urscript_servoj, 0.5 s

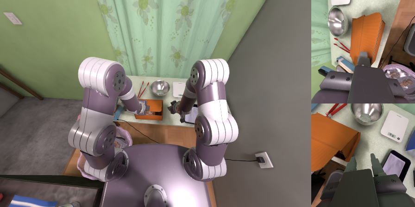R joints -7 28 15 134 -6 -35 -19, 447 -125 912, 59 14 -79, 48 -85 21, 45. L joints -19 19 16 135 1 -24 -80, 418 69 941, 52 -17 -83, -84 8 -54, 0. Torso joints 706. Base. Head 0 55. Camera 14 -1 1571, 57 0 -82, 0 -100 0
servoj([-0.1295, 0.4959, 0.2697, 2.3368, -0.1094, -0.6156, -0.3382]) # right
rq_move(133) # right
servoj([-0.3256, 0.3373, 0.2789, 2.3531, 0.0094, -0.4137, -1.3883]) # left
rq_move(255) # left
set_torso([0.706])
set_base([0.000, 0.000, 0.0000])
set_head([-0.0001, 0.9587])

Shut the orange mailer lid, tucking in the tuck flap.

servoj([-0.1545, 0.6243, 0.1136, 1.9605, -0.0511, -0.0279, -0.8083]) # right
rq_move(84) # right
servoj([-0.3330, 0.4391, 0.4078, 2.3551, -0.0159, -0.6419, -1.3588]) # left
rq_move(245) # left
set_head([0.0022, 0.9558])
